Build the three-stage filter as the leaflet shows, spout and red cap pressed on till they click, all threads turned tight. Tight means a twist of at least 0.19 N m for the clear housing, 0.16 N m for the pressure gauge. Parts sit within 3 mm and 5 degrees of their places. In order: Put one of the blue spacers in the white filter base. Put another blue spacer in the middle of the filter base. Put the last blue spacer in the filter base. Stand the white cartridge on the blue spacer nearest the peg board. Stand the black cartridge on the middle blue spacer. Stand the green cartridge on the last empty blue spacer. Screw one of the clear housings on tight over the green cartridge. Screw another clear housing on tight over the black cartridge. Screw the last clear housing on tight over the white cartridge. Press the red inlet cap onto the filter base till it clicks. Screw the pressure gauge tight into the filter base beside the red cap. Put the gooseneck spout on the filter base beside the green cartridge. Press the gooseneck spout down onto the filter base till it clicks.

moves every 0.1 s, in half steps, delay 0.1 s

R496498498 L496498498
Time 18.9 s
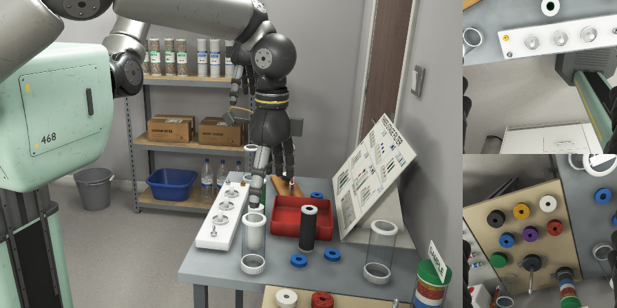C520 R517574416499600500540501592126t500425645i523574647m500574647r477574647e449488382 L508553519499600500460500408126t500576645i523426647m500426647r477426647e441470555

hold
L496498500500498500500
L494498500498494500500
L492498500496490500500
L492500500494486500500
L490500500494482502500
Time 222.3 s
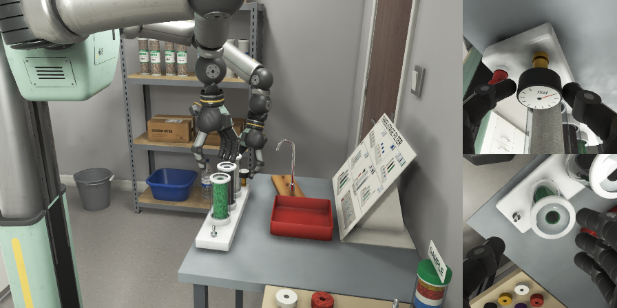C520 R488588482503600503572496570065t500458645i523540647m500540646r477540647e492488413 L510623545480594472583500444042t500530645i523417643m500470646r477421644e473516601

L494498500500392500500i500487491r500486492
L496498498498412500500i500487491r500487492
L496498498498440500500t500501500i500490493r500488492
Li500493495r500490493
L500498498500494500500
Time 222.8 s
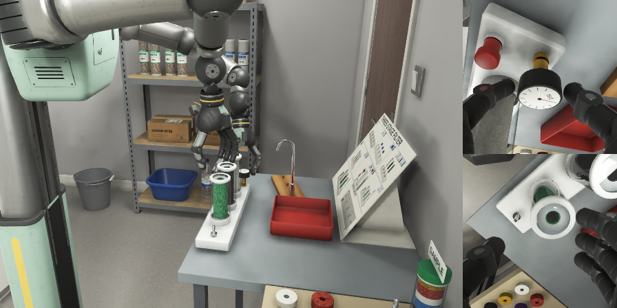C520 R488588482503600503572496570065t500458645i523540647m500540646r477540647e492488413 L509623545507594466598500519045t500532645i523400631m500469647r477402633e457521616

Li500498498r500497497
Li500499499r500498498
Lt500497500m500503500
L496498496500502500500t500496500m500505500
L496498494t500496500
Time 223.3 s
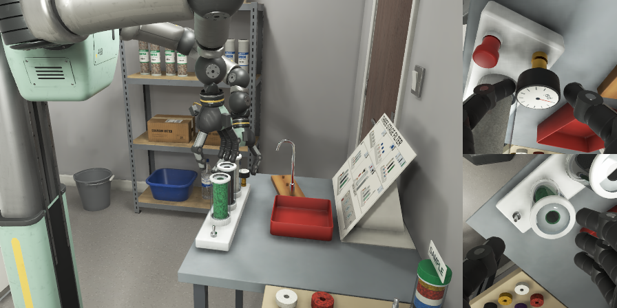C520 R488588482503600503572496570065t500458645i523540647m500540646r477540647e492488413 L510623545507594466598500520043t500531645i523399630m500471647r477400631e457521617

Lt500496500m500505500
Lt500496500m500505500
Lm500506499r500498498
Lt500489497i500501501m500518494r500501500
Lt500482494i500505504m500529488r500504503
L498500498500516500500t500480493i500507506m500531487r500506504
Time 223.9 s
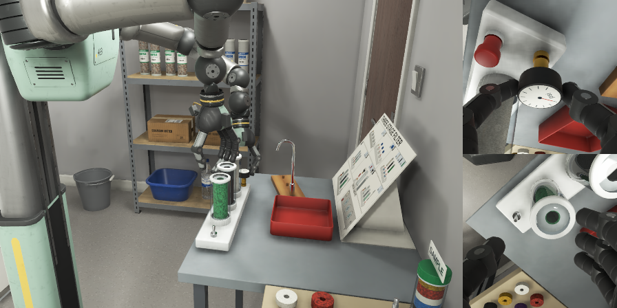C520 R488588482503600503572496570065t500458645i523540647m500540646r477540647e492488413 L509623545506594466598501519034t500527645i523400631m500475646r477402633e457521617

L500498498500544500500t500478492i500507505m500532486r500505503
L502498498502574500500i500506505m500531487r500503502
L502498498502598500500i500506504e570476440
L504498496500610500500i500507504r500499499
L504498494500614498500
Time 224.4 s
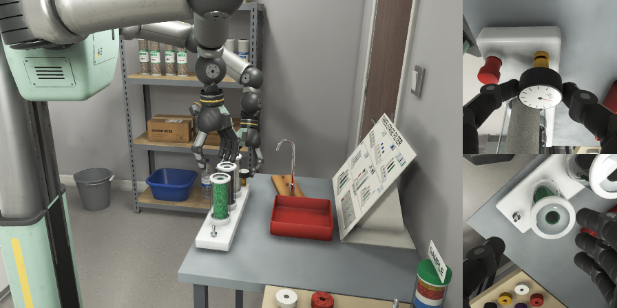C520 R488588482503600503572496570065t500458645i523540647m500540646r477540647e492488413 L509623545485594469591501459033t500526644i523410639m500476646r477413641e466518609

L502498494502616498500t500479493i500505503
L502498492502616498500i500506503
L502498492500606498500
L500498492500590498500
L500498494500560498500t500480493i500504502
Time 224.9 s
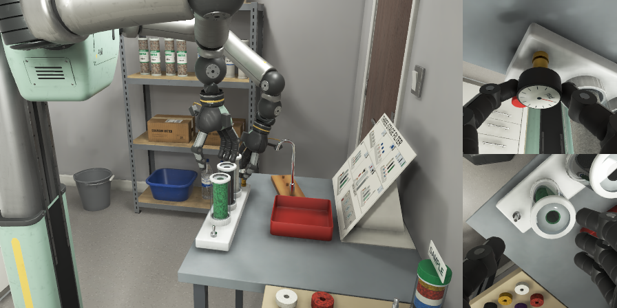C520 R488588482503600503572496570065t500458645i523540647m500540646r477540647e492488413 L510623545465594496512500401033t500526644i523419644m500475646r477416643e484511584

hold
L500498496500506498500
hold
hold
Lt500490497m500517495r500497499
